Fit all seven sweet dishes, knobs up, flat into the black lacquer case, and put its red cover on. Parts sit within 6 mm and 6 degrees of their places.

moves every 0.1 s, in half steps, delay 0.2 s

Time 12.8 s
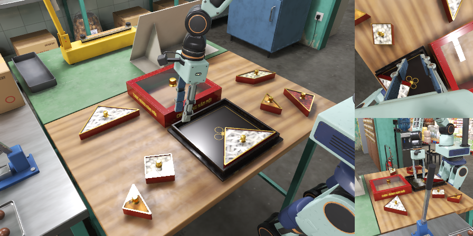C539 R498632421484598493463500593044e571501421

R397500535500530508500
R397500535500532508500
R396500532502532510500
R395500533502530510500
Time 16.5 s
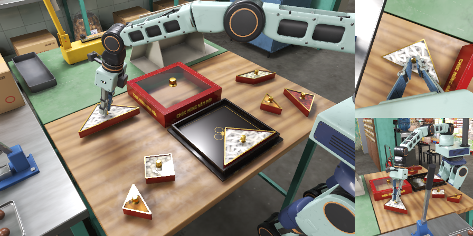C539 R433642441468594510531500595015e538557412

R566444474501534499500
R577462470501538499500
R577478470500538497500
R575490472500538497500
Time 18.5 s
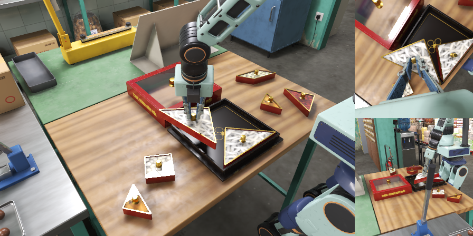C539 R511628411503594533599500489015e564499366

R527506489500514500500
R515506492501508499500
R507506496
R503502500499502499500
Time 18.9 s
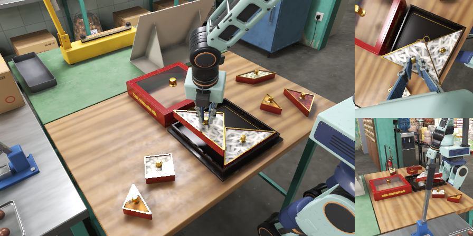C539 R519629408508594532597500476015e566498363

R503500500
hold
hold
hold
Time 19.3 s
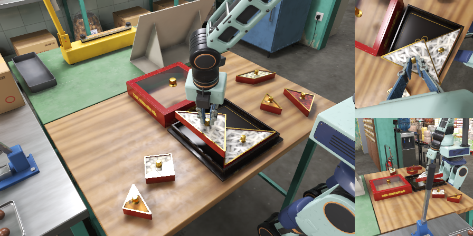C539 R519630408509594532597499474015e566499363

R500516500
R500532500499500501500
R499536499
R501532499
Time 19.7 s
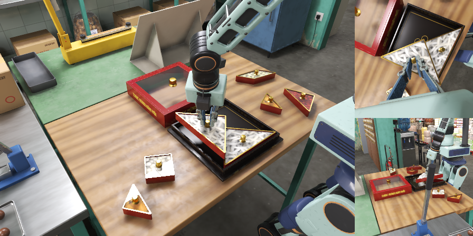C539 R519632408509594532597499474015e565499363

R500532500
R500532500
R500526500
R501518499
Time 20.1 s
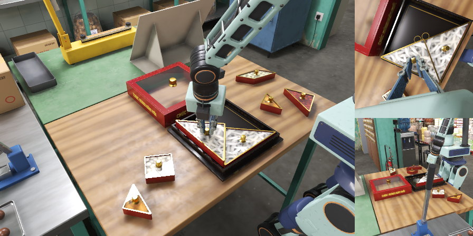C539 R519640408509595531597500474015e561504362

R500510500
hold
R500502500
hold
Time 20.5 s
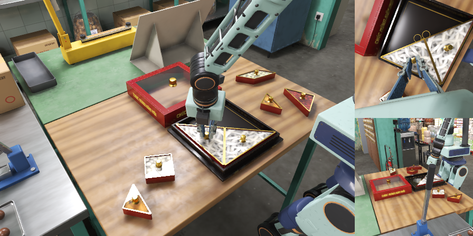C539 R519643408508595531597500474015e558506362

R500502500500500500511
hold
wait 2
R500498500
R500486500
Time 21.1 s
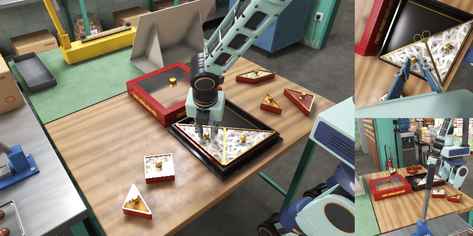C539 R519644408509595531597500474026e558507362

R503470503500500500518
R513452509499500501500
R526444522496502502500
R552460541494502500500
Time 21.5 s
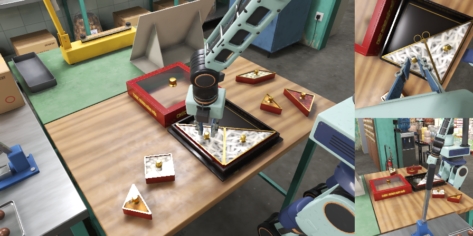C539 R519641408508595531597500474026e560504362

R574482558493502502500
R586496566492502503500
R592498566490502502500
R590500562490502502500
